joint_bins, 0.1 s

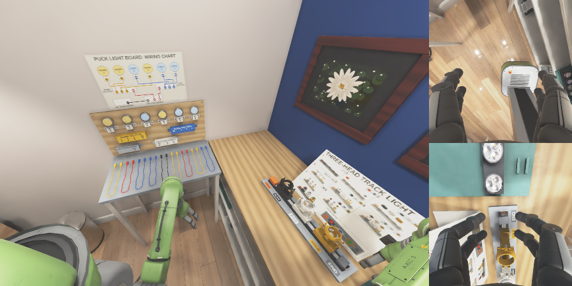R joints 47 -19 83 51 116 152 -52, 355 -494 163, 0 0 -100, -52 86 0, 52, tips 18 -34 147, 18 34 146, -18 34 146, -18 -34 147. L joints 8 -27 49 94 67 -156 149, 390 243 78, 0 0 -100, 0 -100 0, 126, tips 18 74 147, 18 -74 147, -18 -74 147, -18 74 147. Torso joints 775. Base. Camera 116 18 794, 77 17 -62, 22 -98 0

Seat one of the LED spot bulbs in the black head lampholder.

139 128 122 131 134 121 123 106 128 128 128 128 128 128 128 128 128 128 128 128 128 128 128 128 128 128 128 255 128 128 128 128 128 128 128 128 128 128 128 128 128 128 128 128
